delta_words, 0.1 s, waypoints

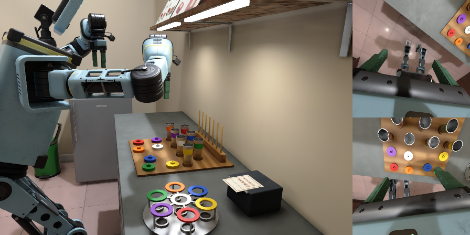R -71 192 1119, 1 100 0, 57 -1 -82, 110. L -386 92 1365, 0 100 0, 57 0 -82, 110. Base. Camera 456, 0 26 97, 100 -1 0

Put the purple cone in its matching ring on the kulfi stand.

R near 1 tipleft 1 L right 1 near 1 tipaway 0 B509519501
